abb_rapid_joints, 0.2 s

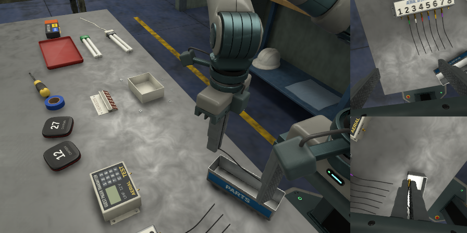R joints 120 33 -119 110 -70 71 -49, 561 -162 139, 1 0 -100, -89 -45 0, 5. L joints 105 26 -86 96 -76 98 -108, 595 94 221, 0 0 -100, 0 -100 0, 128. Torso joints 657. Camera 821 158 569, -33 -68 -66, -91 42 3
T_ROB_R: MoveAbsJ [120.0,32.8,-119.1,110.3,-70.2,71.4,-48.7], vmax, fine, tool0;
T_ROB_R: g_MoveTo 4.9;
T_ROB_L: MoveAbsJ [104.8,26.2,-86.5,96.3,-75.7,98.4,-108.4], vmax, fine, tool0;
T_ROB_L: g_MoveTo 128.0;
Set_torso [657.0];

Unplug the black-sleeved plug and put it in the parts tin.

T_ROB_R: MoveAbsJ [122.5,32.6,-121.0,115.0,-69.4,68.9,-33.6], vmax, fine, tool0;
T_ROB_R: g_MoveTo 0.0;
